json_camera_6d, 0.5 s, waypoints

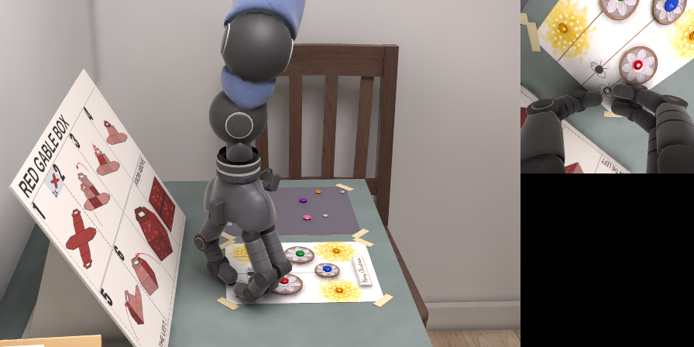R -30 163 1125, -1 91 42, 74 29 -61, 14, tips 0 -19 159, 15 18 160, -15 17 160. Base. Camera 1426, 1 -91 -42
{"arm": {"position": [-0.030, 0.163, 1.125], "rotation": [0.670, -0.310, 0.674, 0.742, 0.288, -0.605], "gripper": 0.014, "thumb": [0.000, -0.019, 0.159], "index": [0.015, 0.018, 0.160], "middle": [-0.015, 0.017, 0.160]}, "base": [0.000, 0.000, 0.000]}

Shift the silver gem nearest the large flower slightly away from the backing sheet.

{"arm": {"position": [-0.046, 0.163, 1.132], "rotation": [0.670, -0.310, 0.674, 0.742, 0.288, -0.605], "gripper": 0.014, "thumb": [0.000, -0.019, 0.159], "index": [0.015, 0.018, 0.160], "middle": [-0.015, 0.017, 0.160]}, "base": [0.000, 0.000, 0.000]}
